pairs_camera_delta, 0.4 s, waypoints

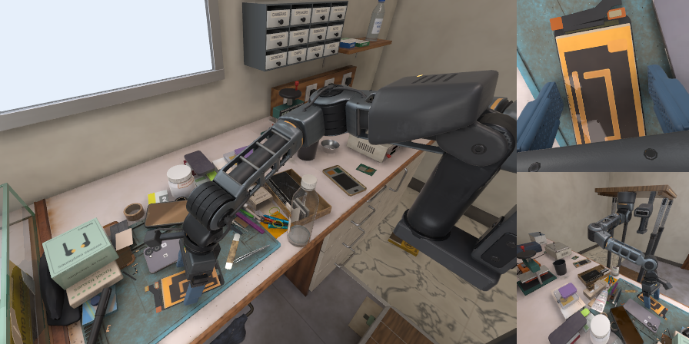R -161 244 526, -34 82 46, -41 -57 71, 82. Camera 540, 1 -78 -62

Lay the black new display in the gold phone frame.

position x=+0 y=+0 z=-1 grip=-5
